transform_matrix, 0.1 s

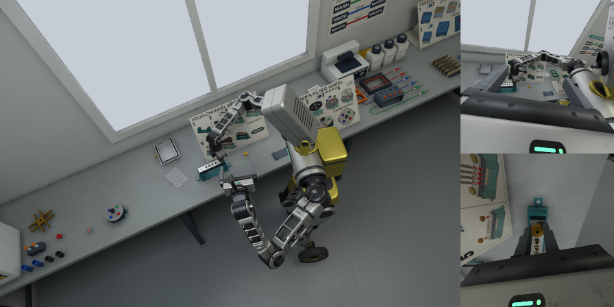R 447 -249 105, 0 0 -100, -50 87 0, 23. L 345 98 559, -5 -97 -25, -100 5 3, 110. Base. Camera 307 735 1629, 4 -55 -83, -98 15 -15
right matrix: -0.866 -0.500 -0.002 0.447 -0.500 0.866 -0.004 -0.249 0.003 -0.003 -1.000 0.105; gripper: 0.023
left matrix: 0.015 -0.999 -0.051 0.345 -0.250 0.046 -0.967 0.098 0.968 0.027 -0.248 0.559; gripper: 0.110
base: 0.000 0.000 0.000

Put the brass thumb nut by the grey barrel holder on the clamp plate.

right matrix: -0.993 -0.122 0.001 0.447 -0.122 0.993 0.004 -0.250 -0.002 0.004 -1.000 0.104; gripper: 0.000
left matrix: 0.016 -0.999 -0.051 0.345 -0.250 0.046 -0.967 0.098 0.968 0.028 -0.249 0.559
